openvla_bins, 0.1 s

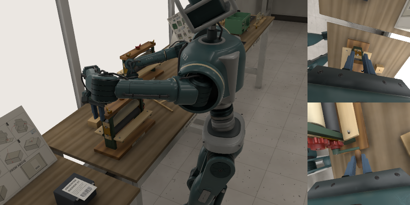R -96 -6 1779, 16 99 -6, -77 16 62, 18. L -238 62 1399, 6 86 51, -86 -22 46, 25. Base. Camera 986, -5 -86 -51

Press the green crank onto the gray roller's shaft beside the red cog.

128 128 128 128 128 128 0 129 129 131 128 128 128 59 128 128 128
